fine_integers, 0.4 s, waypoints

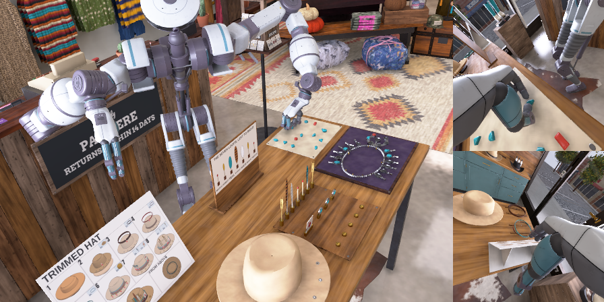R 719 -325 389, 0 0 -100, 100 0 0, 119, tips 21 -14 152, 30 130 154, 6 130 155. L 203 503 5, -1 4 -100, -34 94 4, 4, tips 24 -40 133, 26 -76 136, 9 -54 92. Base. Camera 1797 -196 1067, -81 17 -56, 27 96 -10
71946,-32488,38857,22198,22221,-26,11900,2130,-1357,15192,2994,12957,15361,575,13025,15452,20309,50284,540,5429,-30915,-614,420,2397,-4025,13339,2636,-7580,13592,895,-5390,9224,0,0,0

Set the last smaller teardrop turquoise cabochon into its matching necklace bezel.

71961,-32484,38846,22199,22221,-28,11900,2125,-1353,15192,2996,12954,15362,572,13022,15453,20306,50214,317,5427,-30913,-621,0,2395,-4189,13245,2701,-7034,13504,895,-5392,9193,0,-7,-1
